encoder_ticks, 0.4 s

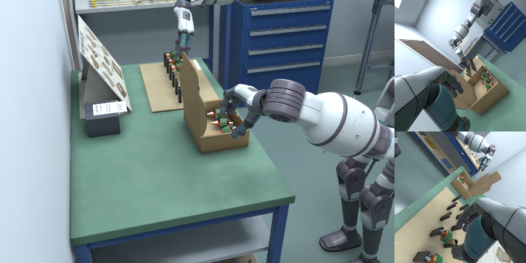R joints 66 58 -51 71 105 -72 -92, 759 -472 1013, 32 -4 -95, 4 100 -2, 45, tips 21 26 153, 34 90 155, 9 91 155. L joints 46 25 -10 86 83 -83 -75, 756 184 1051, 34 -35 -87, 1 93 -37, 62, tips 21 -17 153, 34 -99 154, 9 -99 154. Torso joints 553. Base. Camera 1107 1102 1656, -22 -81 -55, -96 26 0
2802,2703,1467,2857,3240,1232,997,45,21,26,153,34,90,155,9,91,155,2569,2335,1940,3031,2992,1102,1197,62,21,-17,153,34,-99,154,9,-99,154,553,0,0,2048

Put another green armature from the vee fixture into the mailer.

2848,2639,1388,2771,3162,1166,1046,45,22,26,154,34,91,155,9,91,155,2568,2336,1940,3034,2991,1102,1199,62,21,-17,153,34,-99,155,9,-99,154,553,0,0,2048
